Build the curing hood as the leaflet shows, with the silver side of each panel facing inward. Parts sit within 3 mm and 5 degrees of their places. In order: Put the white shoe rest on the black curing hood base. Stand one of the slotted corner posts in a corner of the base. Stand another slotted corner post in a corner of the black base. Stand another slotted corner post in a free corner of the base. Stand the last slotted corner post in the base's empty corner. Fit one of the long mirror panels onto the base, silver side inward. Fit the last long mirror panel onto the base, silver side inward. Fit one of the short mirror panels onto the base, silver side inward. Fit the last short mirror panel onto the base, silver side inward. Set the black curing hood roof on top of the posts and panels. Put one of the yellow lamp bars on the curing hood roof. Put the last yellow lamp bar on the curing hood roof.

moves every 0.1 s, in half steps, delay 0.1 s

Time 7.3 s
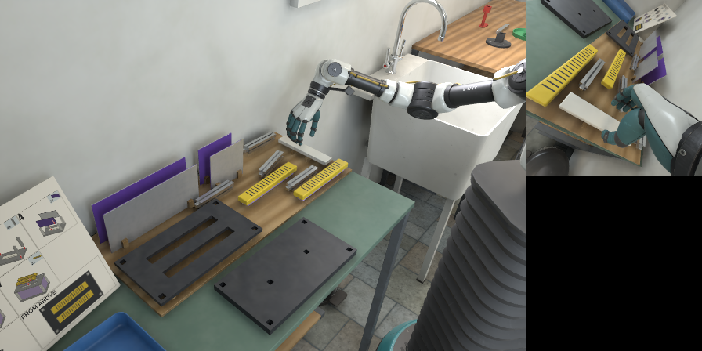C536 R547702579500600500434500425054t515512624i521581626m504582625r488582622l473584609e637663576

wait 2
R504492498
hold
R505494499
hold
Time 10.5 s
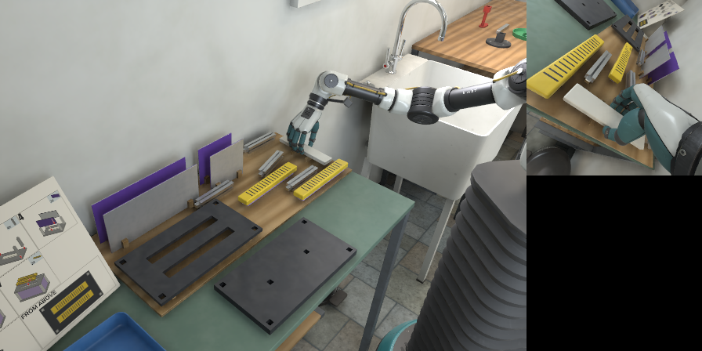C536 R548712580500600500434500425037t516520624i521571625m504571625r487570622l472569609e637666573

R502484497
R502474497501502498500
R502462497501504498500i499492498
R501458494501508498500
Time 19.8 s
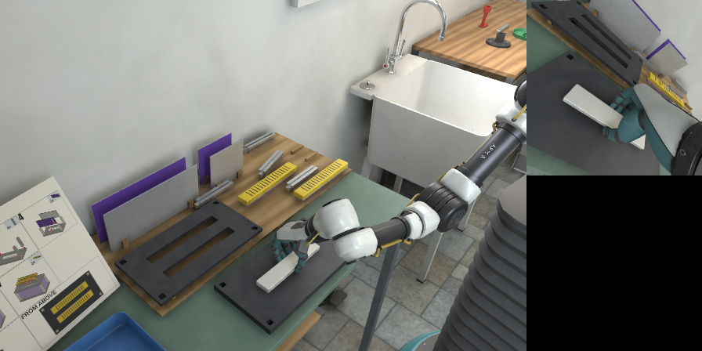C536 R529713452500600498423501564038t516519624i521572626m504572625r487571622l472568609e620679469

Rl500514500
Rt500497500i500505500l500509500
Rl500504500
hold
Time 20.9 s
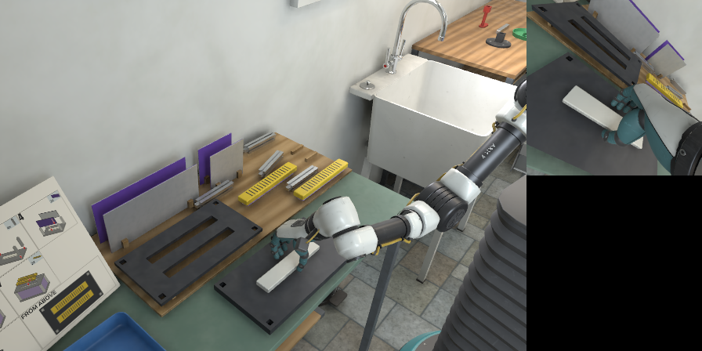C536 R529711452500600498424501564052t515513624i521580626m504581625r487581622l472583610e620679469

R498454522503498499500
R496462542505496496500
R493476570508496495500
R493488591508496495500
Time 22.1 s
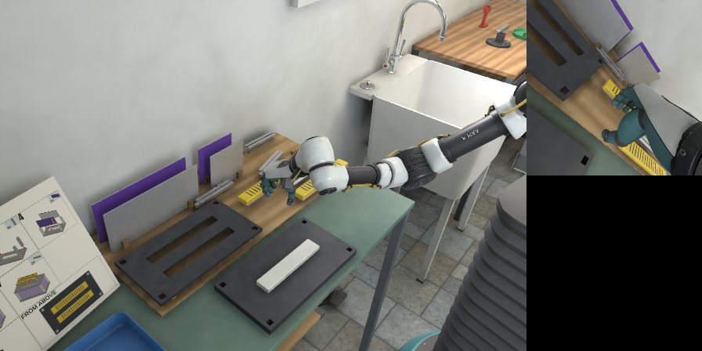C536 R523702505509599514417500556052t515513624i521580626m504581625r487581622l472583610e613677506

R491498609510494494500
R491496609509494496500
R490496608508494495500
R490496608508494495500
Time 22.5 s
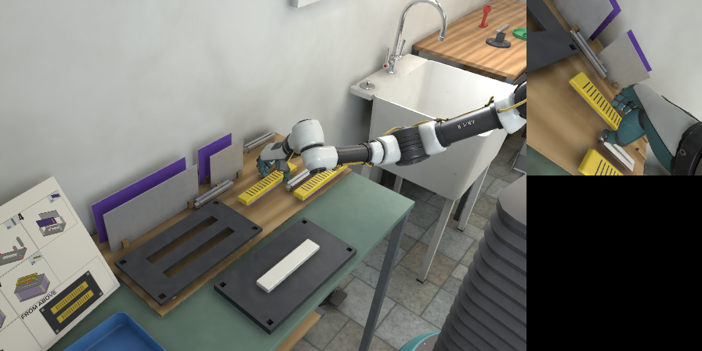C536 R520703529513597521414500552052t515513624i521580626m504581625r487581622l472583610e613671524

R489496605509494496500
R492498600509494496500
R494502580509496496500
R497504561506496497500
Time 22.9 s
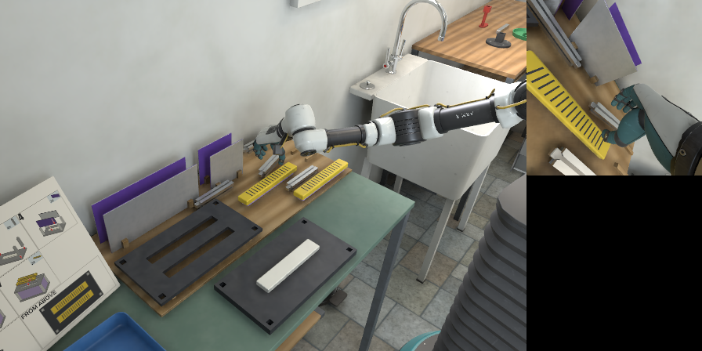C536 R518703552516595528412500548052t515513624i521580626m504581625r487581622l472583610e613663535

R498504534
R501502514
R503500502502500501500
R503498499
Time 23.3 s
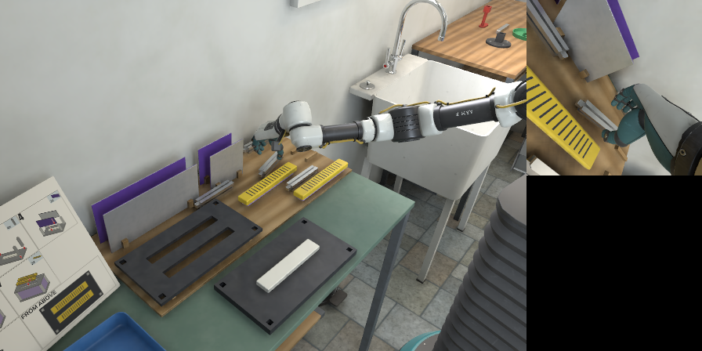C536 R517705558516594530412501547052t515513624i521580626m504581625r487581622l472583610e613661536

hold
hold
R504496498
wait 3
R505500499t500506500i500495500m500495500r500495500l501497500
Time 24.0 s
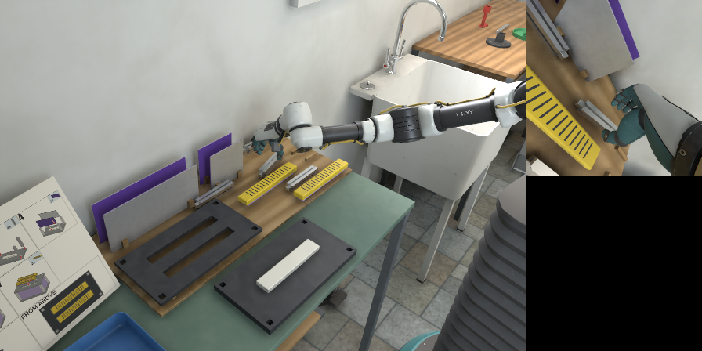C536 R517705558516594530412500547052t515513624i521580626m504581625r487581622l472583610e613662536

R505506499
R505516499i500495500m500495500r500495500l500497500
R507526500t500501500i500498500m500499500r500496500l500495500
R505532499t500506499i500496499m500498499
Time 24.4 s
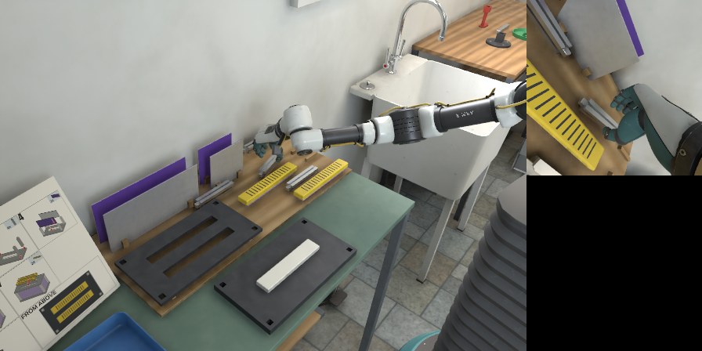C536 R518708558516594530412500547042t515519624i521575626m504575625r487576622l472580610e613663536

R504532498t500501500i500498500m500499500
R504524498t500507499i500495499m500497499
R504512498t500501500i500499500m500499500
Rt500499500i500501500
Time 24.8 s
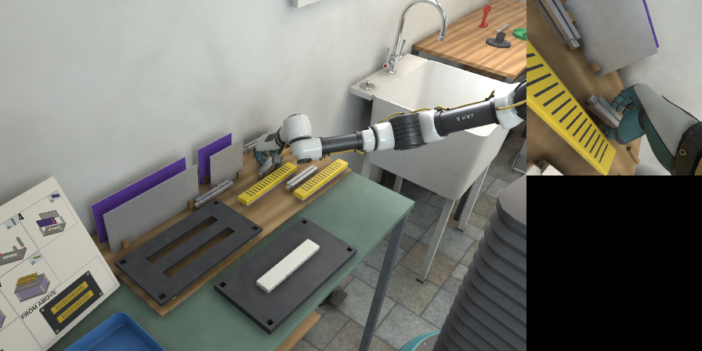C536 R518715558516594530412500547035t515523624i521572625m504573625r487574622l473576610e614665533

hold
hold
Rt500503500i500496500m500496500r500495500l500497500
hold
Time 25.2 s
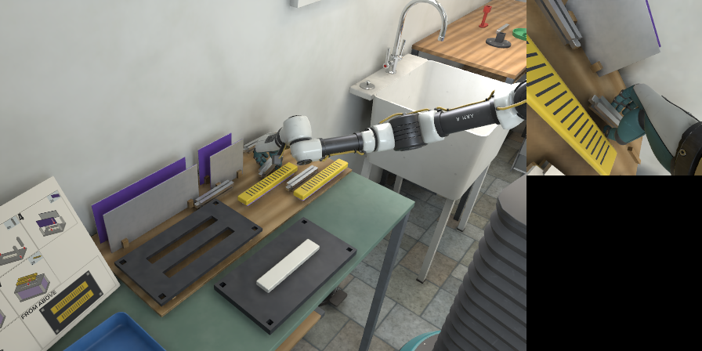C536 R518715558516594530412500547037t515521624i521573625m504573625r487573622l473576610e614666533

Ri500495500m500496500r500495500l500497500
Rt500503500i500495500m500496500r500495500l500496500
Ri500496500m500496500r500495500l500496500
Rt500503500i500495500m500496500r500495500l500496500
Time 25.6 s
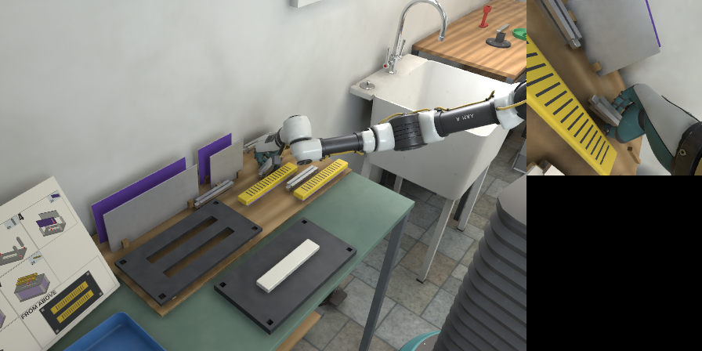C536 R518715558516594530412500547028t515525624i521567625m504568625r487567622l472572610e614666533

Rt500503500i500495500m500496500r500495500l500495500
Ri500495500m500496500r500495500l500495500
Rt500498500i501500500m500496500r500495500l500494500
Rm500496500r501500500l500494500
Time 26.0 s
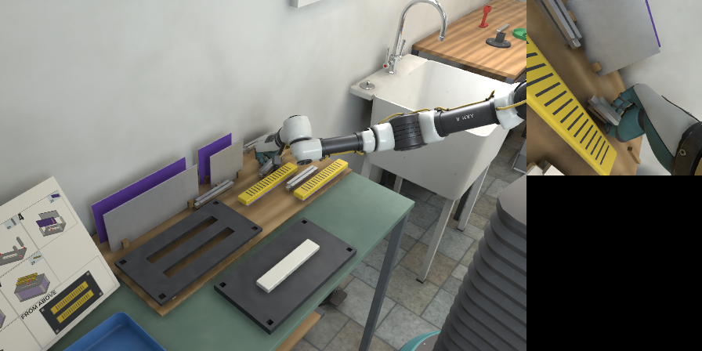C536 R518715558516594530412500547022t515526624i521563626m504563625r487562622l472566610e614666533

Ri500501500m500496500l500494500
Rm500495500l500494500
Rt500507499i499496499m500500499r500499499l500498499
Rt501514497i500493498m500499499
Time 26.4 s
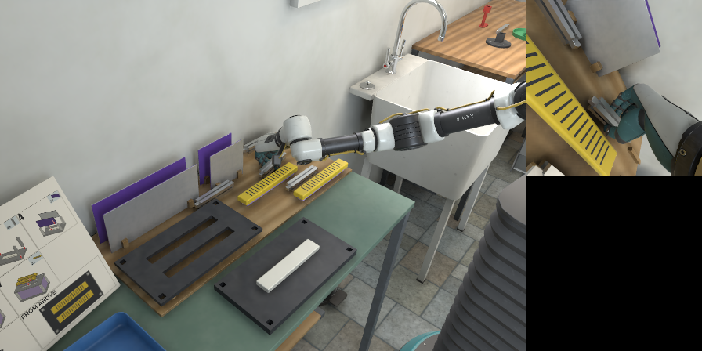C536 R518715558516594530412500547023t515524624i521564626m504560625r488562622l472559610e614666533

Rt501520495i500491497m500498498r500498499
Rt501516496m500495498
R503492499t500516496i499491497m501494498l500499500
R503484499i499490497
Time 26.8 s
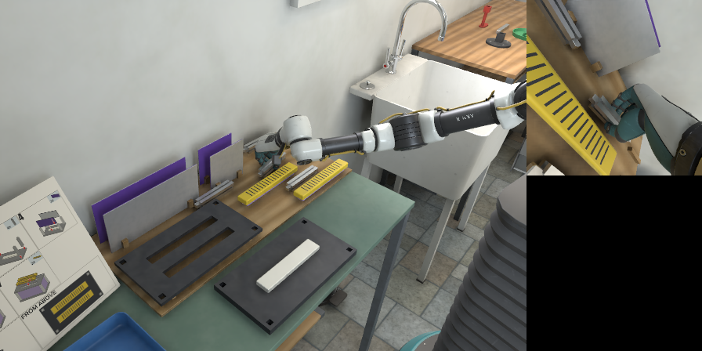C536 R518715558516594530412500547019t516528624i521562625m504561625r488561621l472559609e614666533

R503472499
R504460500
R504458500
R503466499
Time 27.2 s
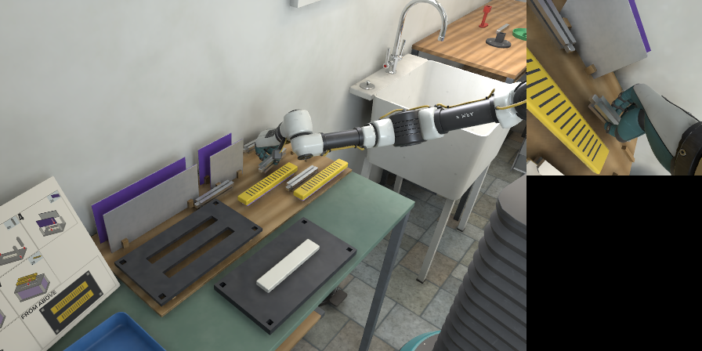C536 R518711558516594530412500547019t516528624i521562625m504561625r488561621l472558609e614664535

R504478498
hold
hold
hold
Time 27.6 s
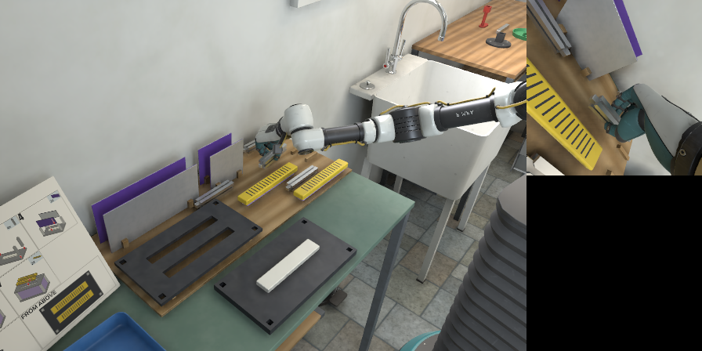C536 R518706558516594530412500547019t516528624i521562625m505561625r488561621l472558609e614662537

R503488488496502502500
R505480473492502505500
R503466451489502510500
R504456430483502513500
R505448417479502516500
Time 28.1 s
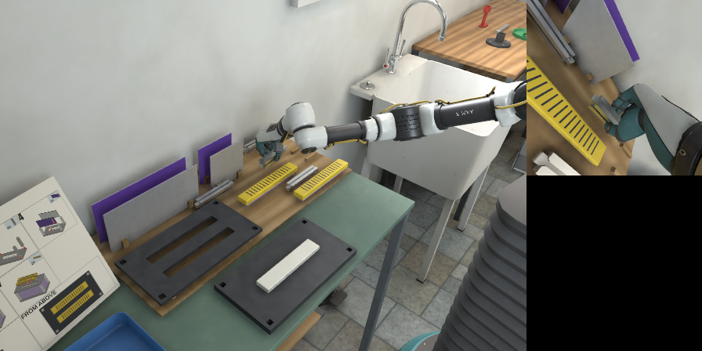C536 R518703552513596525412499548019t516528624i521562625m505561625r488561621l472558609e615661539

R507444409478502517500
R505442405475504518500
R505442405475504518500
R505444405475504518500
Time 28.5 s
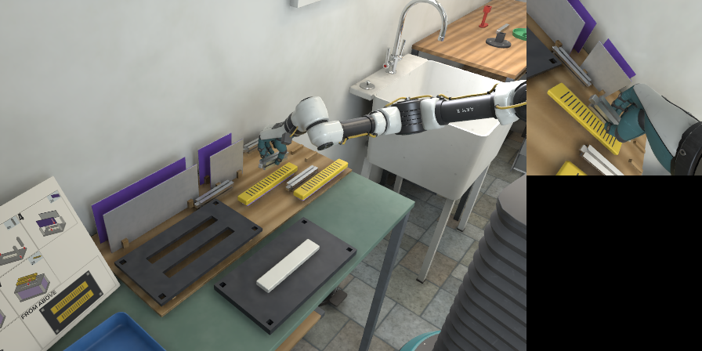C536 R518692533500600509414496550019t516528624i521562625m505561625r488561621l472558609e616659543

R504446403475502518500
R502452402475502518500
R505464401475504518500
R506480396474504520500
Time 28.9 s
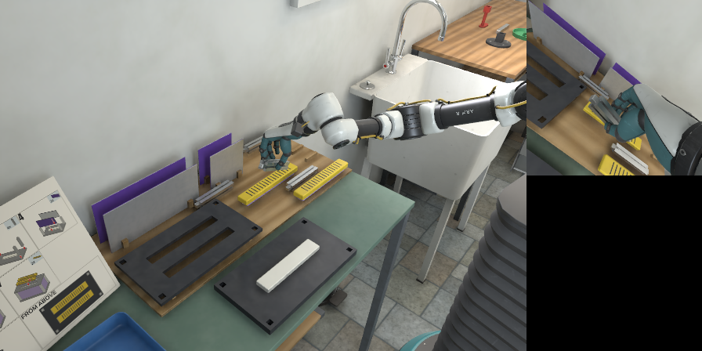C536 R518683514488599494415493553019t516528624i521562625m505561625r488561621l472558609e614662538

R505494394473502521500
R503502393473502521500
R503506393472504520500i500491497m500493497
R506508392472504520500
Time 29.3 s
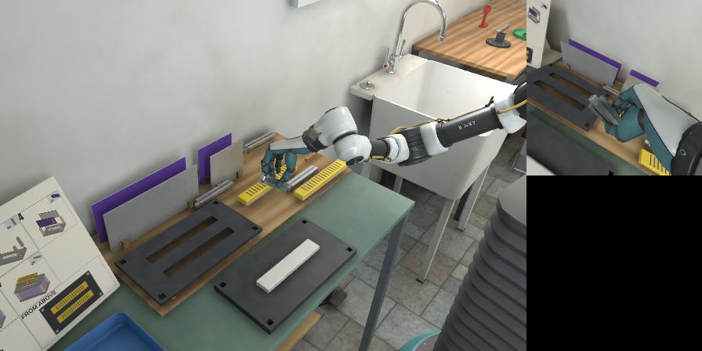C536 R518680488472592474418491557019t516528624i521562625m505561625r488561621l472558609e615674522

R506508392473504521500
R505508394473504521500
R503510393473504521500
R504510391473502521500
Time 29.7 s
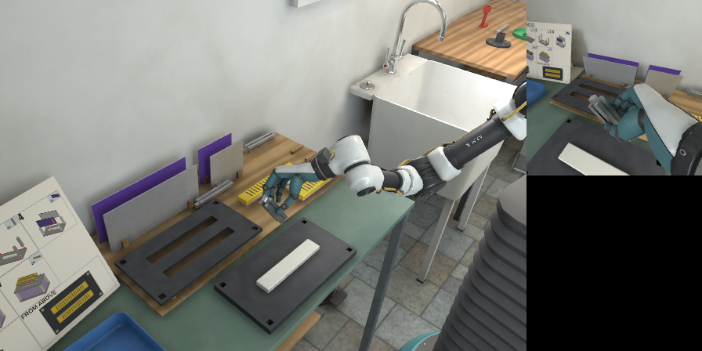C536 R517682464457580457422491561019t516528624i521562625m504561625r488561621l472558609e621685502

R506510392473502521500
R505508394472504520500
R504508395472504520500
R503510393473504521500
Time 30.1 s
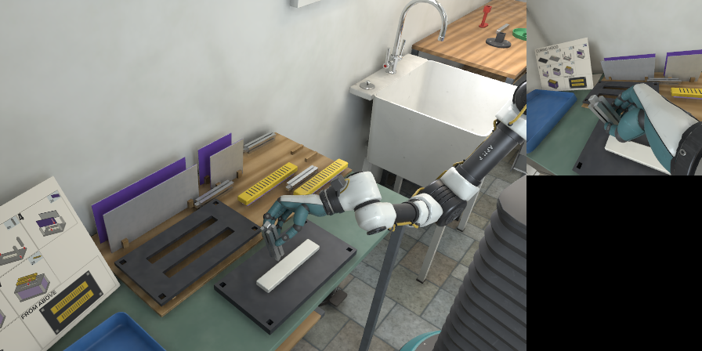C536 R517684440445562444425491565019t516528624i521562625m504561625r488561621l472558609e629689483

R504512395473504521500
R505514410477502519500
R505518429482502515500
R504520458488502509500
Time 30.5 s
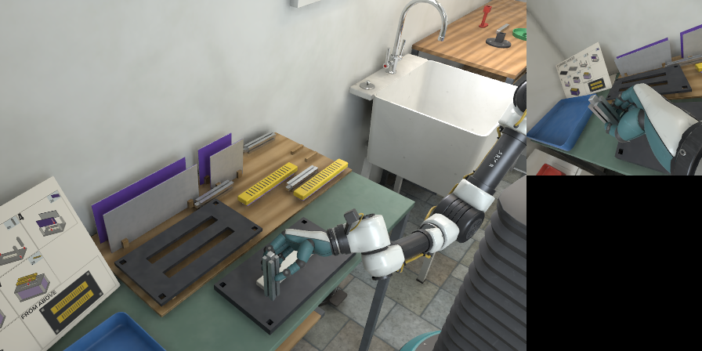C536 R517686418435542436428493569019t516528624i521562625m504561625r488561621l472558609e634688469

R502520480492500505500
R501514494
R503506499
hold
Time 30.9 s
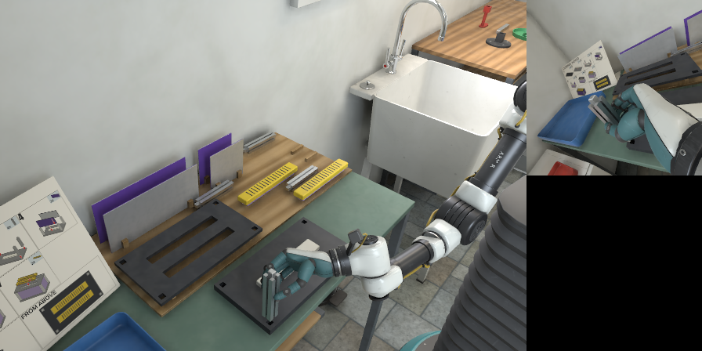C536 R517691411433535434428494569019t516528624i521562625m504561625r488561621l472558609e634687467

hold
R503496499
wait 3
R504496500
R504498500501502503500
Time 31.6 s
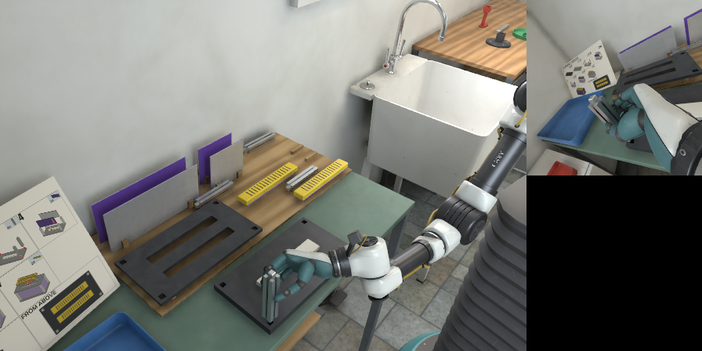C536 R517692411433535434428494569019t516528624i521562625m504561625r488561621l472558609e634687467

R506502501
R506506501501502503500
R505506503
R503506502
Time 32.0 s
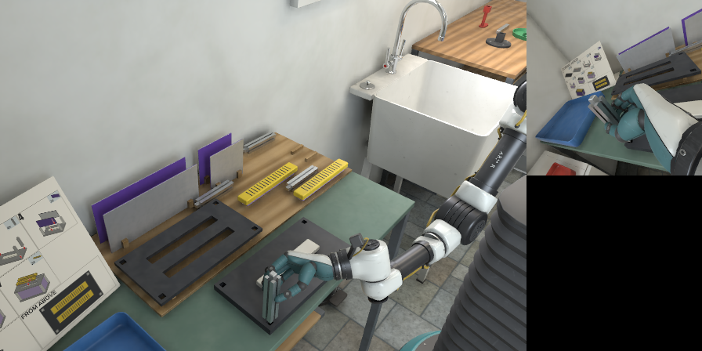C536 R517693412432535436429492570019t516528624i521562625m504561625r488561621l472558609e634688467

R504506500
R504510500
R502512501
R502512501
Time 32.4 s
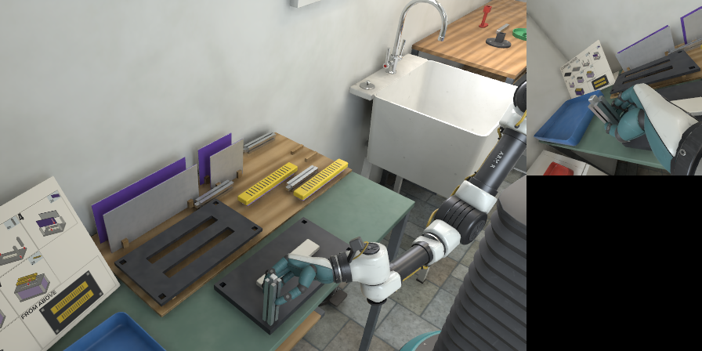C536 R518695412432535435429492570019t516528624i521562625m504561625r488561621l472558609e634688468

R503506499
R503504499
hold
hold
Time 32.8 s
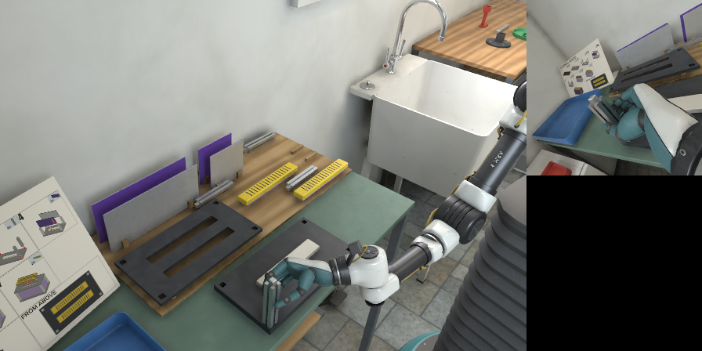C536 R517698412432534435429492570019t516528624i521562625m504561625r488561621l472558609e634688468

Rt501511497i500494498m500495497
Rt500504499i500498499m500498499
Rt500499500i500501500m500501500r500501500l500501500
Rt499497500i500503500m500503500r500504500l500504500
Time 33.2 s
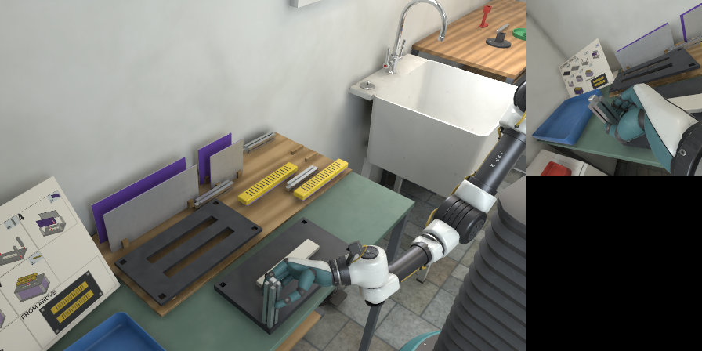C536 R517698412432535435429492570020t516527624i521562625m504561625r488561621l472558609e634688468

Rt499495500i500505500m500505500r500506500l500506500
Rt499491500i500511500m500512500r500511500l500515501
Rt499495500i500509500m500510500r500510500
Rt500498500l500511500
